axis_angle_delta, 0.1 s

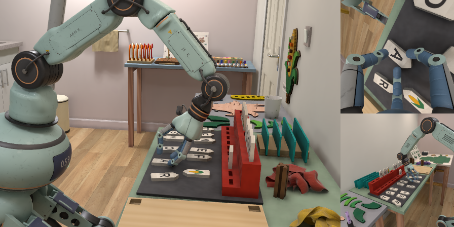R 394 -80 771, -51 0 -86, 86 0 -51, 39, tips 0 -27 146, 24 14 146, -24 14 146. Base. Camera 527 -1133 1204, -12 95 -27, 99 13 2

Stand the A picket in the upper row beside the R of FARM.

position: 0.0 0.0 -0.2; rotation: 0.05 -1.00 -0.05 0.1; gripper: 3.9; thumb: 0.0 0.1 0.0; index: 0.0 0.0 0.0; middle: 0.0 0.0 0.0
